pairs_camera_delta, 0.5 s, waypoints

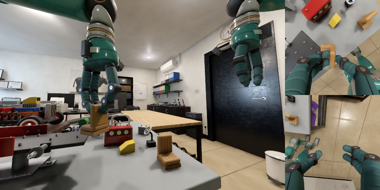R 297 -44 268, 0 100 -7, 87 3 49, 48, tips 0 -33 145, 12 32 147, -12 32 147. L -97 26 216, 1 100 -6, 89 -3 -45, 8, tips 0 13 145, 12 -12 147, -12 -12 147. Base. Camera 154, 0 -100 7

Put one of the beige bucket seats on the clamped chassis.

R: position x=+0 y=+0 z=+0 index index_x=+0 index_y=+0 index_z=+0 middle middle_x=+0 middle_y=+0 middle_z=+0 | L: position x=-125 y=-33 z=+18 rotation rx=-0.4 ry=-29.4 rz=+2.3 grip=-8 thumb thumb_x=+0 thumb_y=-14 thumb_z=-6 index index_x=+0 index_y=+11 index_z=-5 middle middle_x=+0 middle_y=+11 middle_z=-5 | base forward=+0 left=+0 turn_left=+0.0
